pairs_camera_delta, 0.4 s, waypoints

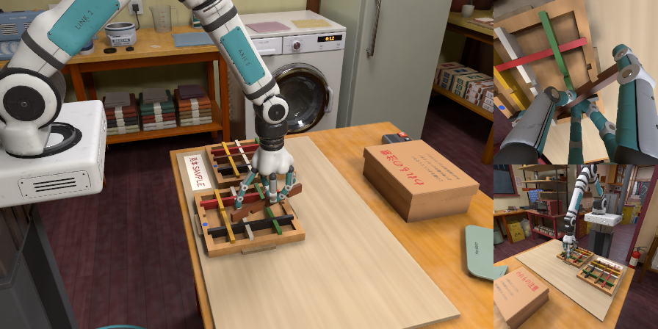R 68 82 1066, 5 86 51, 56 40 -73, 6, tips 0 -12 146, 89 -29 145, 6 8 146, -6 9 146, -90 -30 145. Base. Camera 710, -1 -86 -51

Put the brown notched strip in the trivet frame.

position x=-56 y=-8 z=+15 rotation rx=+1.1 ry=+14.5 rz=+9.4 grip=+6 thumb thumb_x=+0 thumb_y=+26 thumb_z=-19 index index_x=+0 index_y=+0 index_z=+0 middle middle_x=-13 middle_y=-21 middle_z=-17 ring ring_x=+14 ring_y=-19 ring_z=-16 little little_x=+0 little_y=+0 little_z=+0 | base forward=+0 left=+0 turn_left=+0.0
